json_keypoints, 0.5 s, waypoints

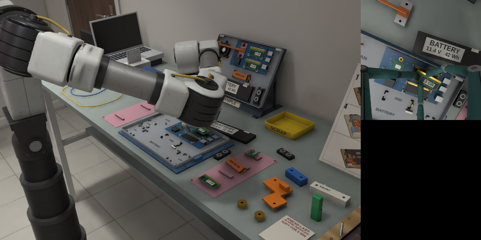R 524 -55 12, 9 0 -100, 1 -100 0, 27, tips 0 -18 166, 19 9 167, -18 9 167. Base. Camera -90 -1066 680, 42 78 -46, 86 -51 -8
{"arm": {"points": [513.9, -55.1, 131.1, 524.1, -31.1, 11.6, 524.6, -78.0, 11.4], "thumb": [0.0, -18.1, 166.2], "index": [19.0, 9.5, 166.9], "middle": [-18.0, 9.3, 167.1]}, "base": [0.0, 0.0, 0.000]}

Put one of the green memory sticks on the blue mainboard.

{"arm": {"points": [514.1, -49.2, 128.1, 524.0, -32.1, 8.7, 526.9, -64.0, 8.7], "thumb": [0.0, -16.6, 165.7], "index": [13.9, 7.5, 165.0], "middle": [-12.8, 7.8, 165.2]}, "base": [0.0, 0.2, 0.000]}
